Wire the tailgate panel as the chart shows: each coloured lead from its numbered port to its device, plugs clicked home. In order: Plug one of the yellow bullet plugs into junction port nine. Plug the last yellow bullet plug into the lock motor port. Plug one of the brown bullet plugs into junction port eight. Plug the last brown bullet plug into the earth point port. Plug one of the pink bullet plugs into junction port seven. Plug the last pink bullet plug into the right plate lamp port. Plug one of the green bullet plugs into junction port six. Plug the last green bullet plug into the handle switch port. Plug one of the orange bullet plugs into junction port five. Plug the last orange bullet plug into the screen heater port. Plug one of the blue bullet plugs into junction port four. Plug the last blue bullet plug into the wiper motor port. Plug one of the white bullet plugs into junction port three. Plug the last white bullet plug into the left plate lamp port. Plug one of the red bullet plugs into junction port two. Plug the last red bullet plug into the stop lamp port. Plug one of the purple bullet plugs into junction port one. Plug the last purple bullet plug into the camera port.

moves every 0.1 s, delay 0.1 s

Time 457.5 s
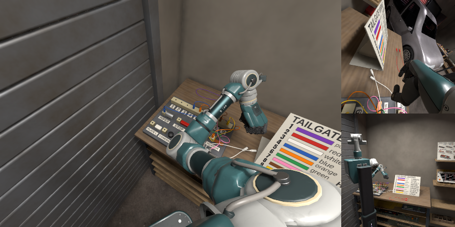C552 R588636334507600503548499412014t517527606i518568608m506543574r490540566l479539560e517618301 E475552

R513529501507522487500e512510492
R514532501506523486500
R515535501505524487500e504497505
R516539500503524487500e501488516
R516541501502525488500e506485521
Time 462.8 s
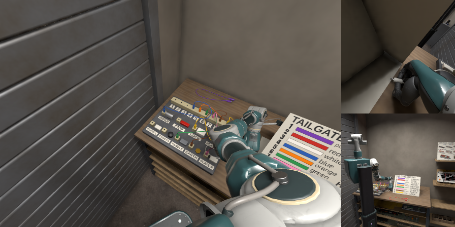C552 R613687330524597490462500407000t518535605i519557606m507544571r490540563l479539557e551614310 E475552

R494488507499498497500t500507497i501493498m500500497l500500498
R493486513499495498500t500506497m500500497r500500497l500500498
R492486519499490498500m500500497l500500498
R494487523500484499500m500500497r499501497l500501498
R497489525500478499500
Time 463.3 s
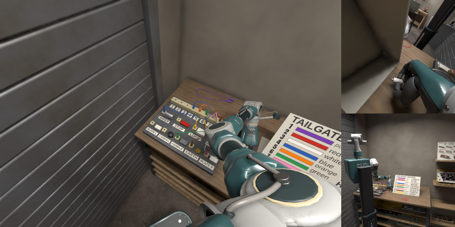C552 R611681337528596492472500404001t518534606i518557608m507544566r491540559l479539553e546612312 E475552

R502492523501474500500m500501498l500501499
R505496522501471501500
R508498520500470501500m500501498r500501499l500501499e493503496
R508498519500469501500
R506498519500470501500t501509496i502491495r500501499l500501499
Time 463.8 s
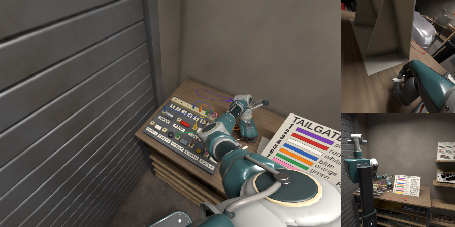C552 R613679350527596505520500402002t518534606i518557608m507545563r490541557l478541552e541614310 E475552

R504499519500470500500t501511495i502489494r500502499
R502500519500470500500t501510495i502490494
R500500520501469500500i502490494
R498500521501469500500
R495500522501470500500
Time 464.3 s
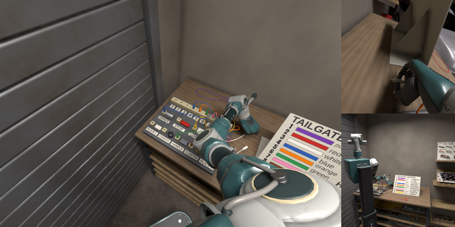C552 R614679362519597518568501427001t518534606i519557607m507545562r490543556l478542551e537619304 E475552

R493500522500470499500t501512493i503488493
R492501523500470499500t501514492i503487492
R492501523501470499500t501512494i503488493
R491501523501470500500t501514493i503487492
R491501522501471500500t501515492i503485491
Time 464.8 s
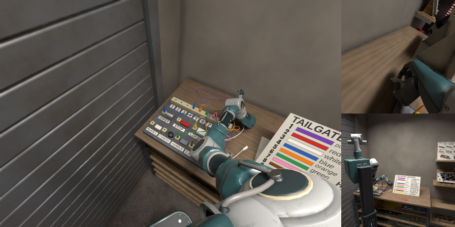C552 R610680375507597525596500472001t518535606i518557607m507545562r490543556l478542551e537623299 E475552

R491502522501472500500t501516491i503485490
R492505521501475499500
R492509519501479500500t502516491
R494511516501485500500
R496512512501490500500
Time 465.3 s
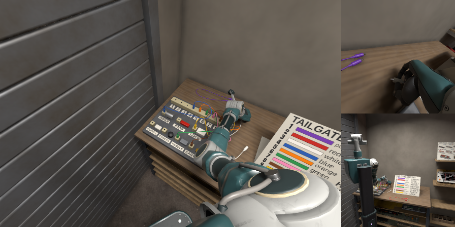C552 R605683386496597526599500516001t517535606i520556607m507545562r490543556l478542551e541624298 E475552

R496509508501494500500t502514492i502487492
R498504504500496500500t501510495i501491495
R498501501t501506497i501494497
hold
hold
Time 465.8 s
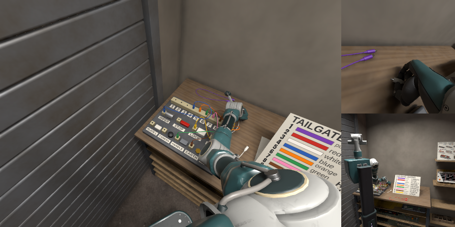C552 R604687389494597525597500524001t518534606i519557607m507545562r490543556l478542551e544624299 E475552

hold
hold
hold
R500500499t500505498i500495498
Rt500501499i500498499
Rt500499500i500501500
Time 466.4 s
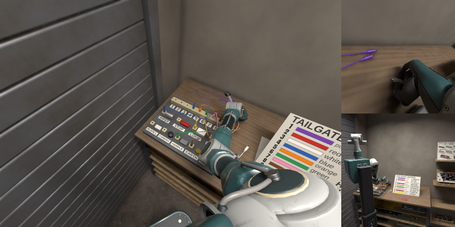C552 R604687390494597525597500524002t518534606i519557608m507545562r490543556l478542551e544624299 E475552

Rt500499500
Rt500498500i500502499
R499497498t500497501
R499494498t499493500i499507500m500499502r500499502l500499501
R499491498i499507500m500499506r500498504l500498504
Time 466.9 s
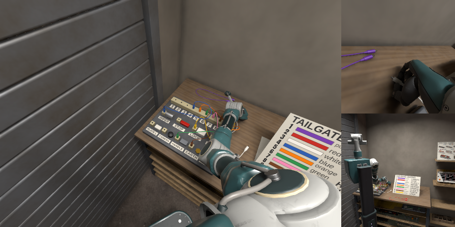C552 R604686389494597525597500524008t518530607i519561607m507545563r490543556l478542551e543624299 E475552

R500484497501501500500t499497499r500497505l501497504
R501477493501502500500m500500506r500499506l501499505
R503470483501506500500t500501500i499501500m500500506e485503496
R504466473501511500500r500500504l500500503
R502468464501518501500m499500503
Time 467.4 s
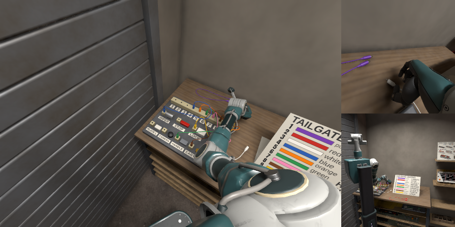C552 R605674384496596527599500516013t517527606i517567607m507544573r490541564l479539557e537625296 E475552

R500473458502525501500r500500502l500500502
R497481459502529500500m500500501r500500501
R495488462502530500500
R494493465502530500500e485499496
R494495465502530500500e498505490
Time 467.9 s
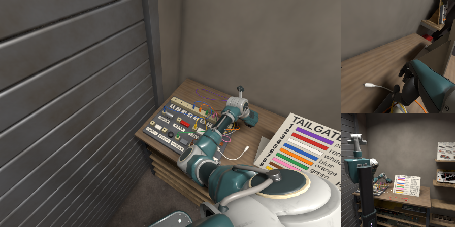C552 R605665365509595530595501468013t517527606i517567607m506544574r490540566l478539559e524626293 E475552

R494496465501530499500e504507488
R493497466501530499500e507508489
R492501465502530499500e509508488
R492506463502530498500e510508487
R491514462501528498500e508508486
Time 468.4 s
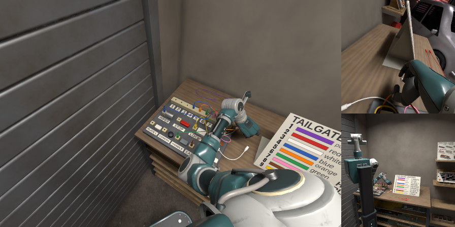C552 R602665347526593525566501425013t517527606i517567607m506544574r490540566l478539559e526630285 E475552

R491521464501525499500e511509483
R492525468500520499500e511509482
R494525473500515499500e511507483
R495521479500510499500e510506486
R496515485500507500500e506504491
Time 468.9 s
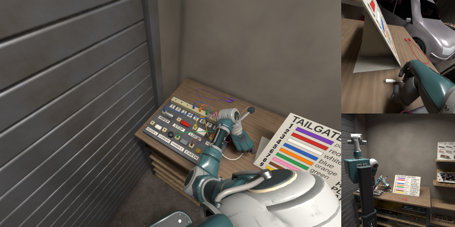C552 R599677331536592515537500407013t517527606i517567607m506544574r490540566l478539559e530634276 E475552

R497509490500504500500e502501497
R498505494500503500500e500500499
hold
hold
hold
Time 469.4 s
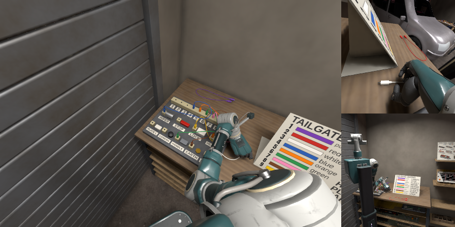C552 R598679329537592513534500406013t517527606i517567607m506544574r490540566l478539559e530635275 E475552

hold
R502502501501498499500
R505505503501496497500
R508507505502494496500
R510508506503493495500
R511510506503493494500
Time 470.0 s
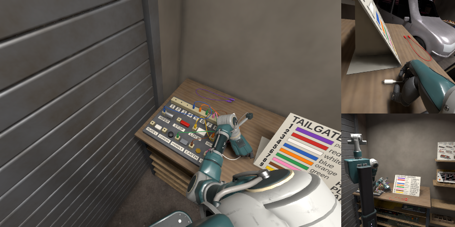C552 R602682332540590519541501409013t517527606i517567607m506544574r490540566l478539559e532635273 E475552

R510511505503492494500
R508510504503491495500
R505510501502492496500
R502508500502494497500
R501506499501495498500
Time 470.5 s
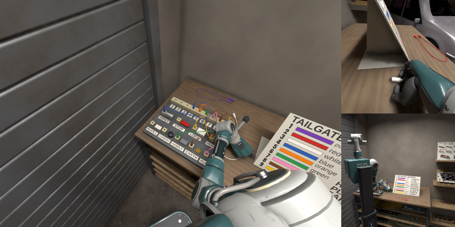C552 R605687334544586527552500415013t517527606i517567607m506544574r490540566l478539559e535637269 E475552

R501504499501497499500
Ri500500501l501500501
hold
Rr500500501
Rt500502500i500498501
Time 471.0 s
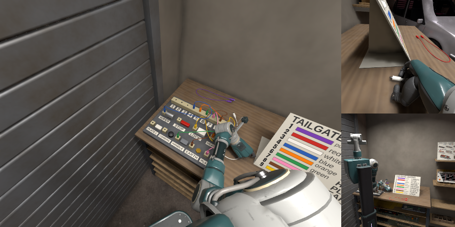C552 R606687335544585528554500416013t517527606i517567607m506544574r490540566l479539559e536637269 E475552

R501502499t500505500i500496500
hold
R501501499i500495500
hold
R501500499501500499500t500501500i501496500
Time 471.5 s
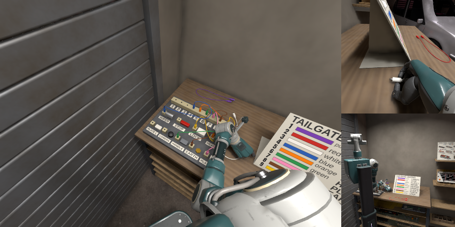C552 R606687335544585528554500416006t518532606i518562607m506544574r490540566l479539559e535637268 E475552

Rt500501500i501495500
Rt500502500
Rt500499500i500499500
Rt501507497i501493497m500500499r500500498l500500499
Rt502514493i502487493m500500497r500500497l500500497
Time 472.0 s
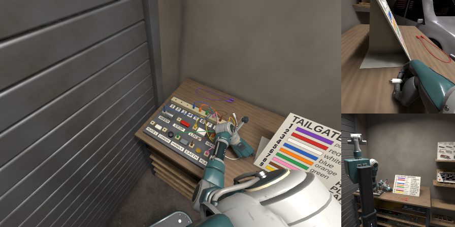C552 R606687335544585529554500416003t517533606i519558608m506544574r490540566l479539559e535637268 E475552

Rt502518490i503484490
Rt502518490i503485490m500500497r500500497l501500497
Ri503485491m500500497r500500497
Rm500500497l501500498
Rm500500497r500500497l500500498
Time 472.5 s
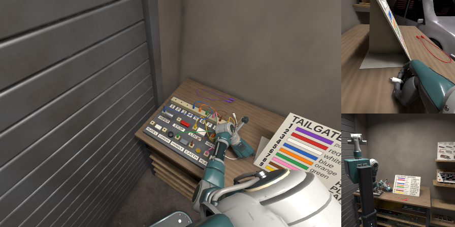C552 R606687335544585529555500416000t518535606i519556607m507544569r490540561l479539556e535637268 E475552

Rt502518489m500500497l500500498
hold
Ri503484490m500500497r500501497l500501498
R498496501500501500500
R497491503500502500500
R496483507500502501500m500501498r499501499l500501499
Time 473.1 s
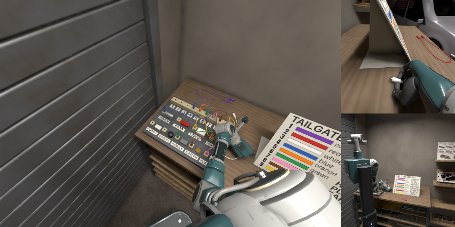C552 R606686335544585529554500416000t519535606i519556607m507544564r491541557l479540552e535637269 E475552

R496475509499502502500
R499465512498499503500
R502456514497496504500r500501499l500501499
R506449516496491506500
R508445519495487507500e518494520
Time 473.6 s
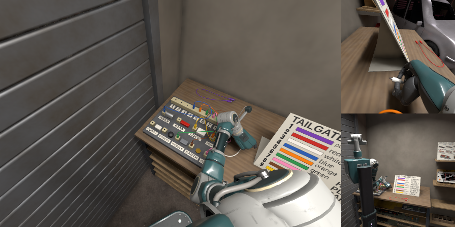C552 R605670341539588526556500417000t519535606i519556607m507545563r490542556l478542551e536635276 E475552

R512444522494482506500
R515445524493478506500
R518448525493474506500
R518451526493471505500
R518455525492472504500
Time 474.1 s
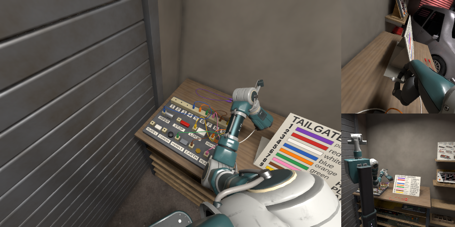C552 R612643354518595526582500443000t519535606i519556607m507545563r490542556l478542551e549630288 E475552

R516459522492474503500e535482521
R513465518494478502500e531483518
R510472514496483501500
R507480510497488501500
R504487506498492501500
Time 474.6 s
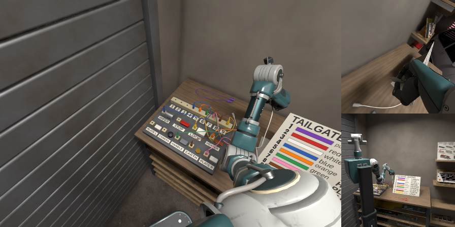C552 R619625364505598519598499479000t519535606i519556607m507545563r490542556l478542551e562622296 E475552

R502493502499496500500
hold
hold
hold
hold
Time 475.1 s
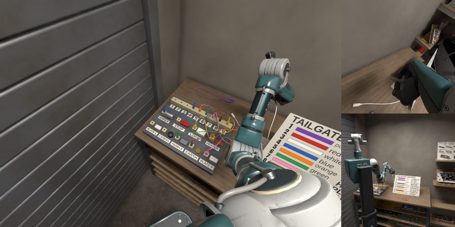C552 R620623365503598517599500484000t519535606i519556607m507545563r490542556l478542551e564621297 E475552

hold
hold
hold
hold
hold
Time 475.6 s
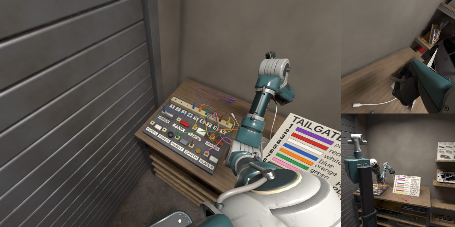C552 R620623365503598518599500484000t519535606i519556607m507545563r490542556l478542551e564621297 E475552

hold
hold
hold
hold
hold
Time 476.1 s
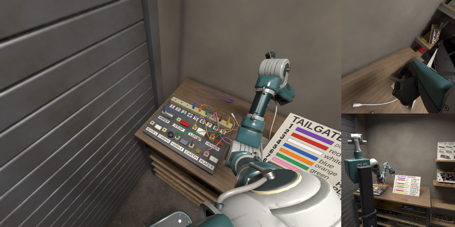C552 R620623365503598518599500484000t519535606i519556607m507545563r490542556l478542551e564621297 E475552

R493498502498496500500
R486497505495491501500
R479495509492486501500
R474494511490482500500
R468494514488478499500
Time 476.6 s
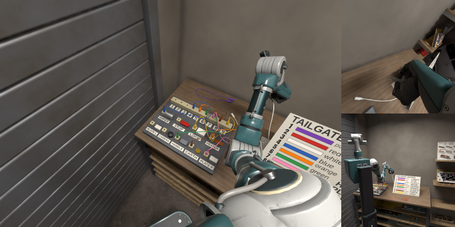C552 R613622368500600510600500498000t519535606i519556607m507545563r490542556l478542551e564620299 E475552

R464493516486476498500
R462493517486475497500
R461493517486475496500
R460494516486475495500
R460494516487475493500
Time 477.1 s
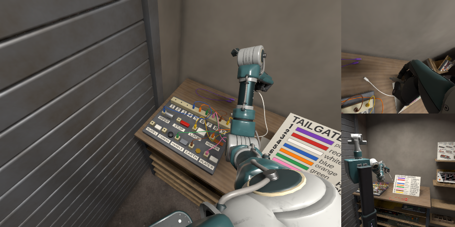C552 R595619376507599485592500540000t519535606i519556607m507545563r490542556l478542551e563616304 E475552

R459497516488475492500
R458500516488475491500
R457504516489475489500
R457507515489475488500
R456511515490476487500
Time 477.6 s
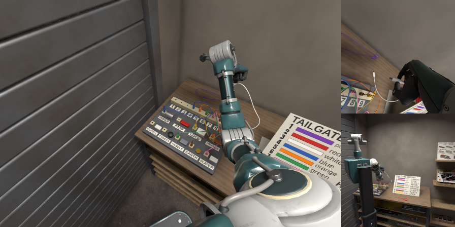C552 R575619385533590472565499576000t519535606i519556607m507545563r490542556l478542551e558614308 E475552

R455515514491477486500
R454520514493477484500
R453523514494477483500
R453526513495477483500
R454526513496478482500
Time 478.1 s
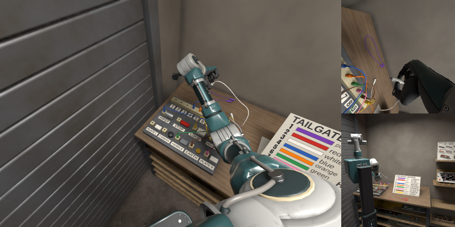C552 R553628393567572480528500596000t519535606i519556607m507545563r490542556l478542551e551615309 E475552

R457527512498479483500
R462528510500481485500
R473531507500485488500e492502498
R482532504501489491500
R491527503501493494500
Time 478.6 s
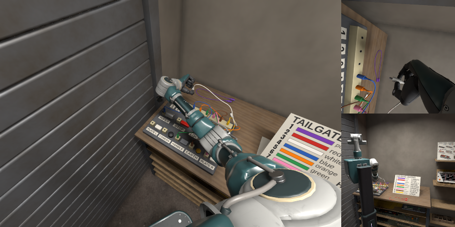C552 R536642400586550503496500600000t519535606i519556607m507545563r490542556l478542551e545617308 E475552

R495522501501495497500
R497513500500497498500
R498507498
R499502499
hold
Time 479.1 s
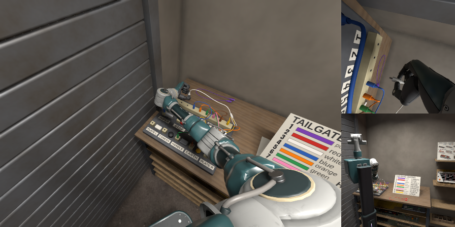C552 R533651401589546509490500599000t519535606i519556607m507545563r490542556l478542551e543617307 E475552

hold
hold
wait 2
R500498498
hold
R500499498
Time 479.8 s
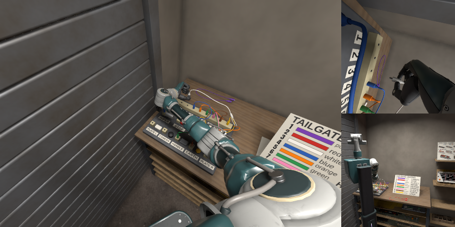C552 R534651401588546509490500599000t519535606i519556607m507545563r490542556l478542551e543617307 E475552

hold
hold
R500505498502500499500
R500512498504500497500
R499518498505500496500
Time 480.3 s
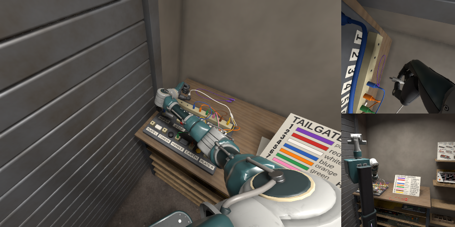C552 R534653401589544510490498599000t519535606i519556607m507545563r490542556l478542551e543618306 E475552

R499520498506500496500
R499521498506500496500
R499521498506500496500
R499517498
R500512498
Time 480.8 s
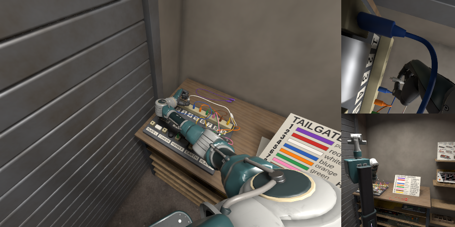C552 R534663401592537514489490599000t519535606i519556607m507545563r490542556l478542551e537618306 E475552

R500508499
R500507499
R499507498
R499507498
hold
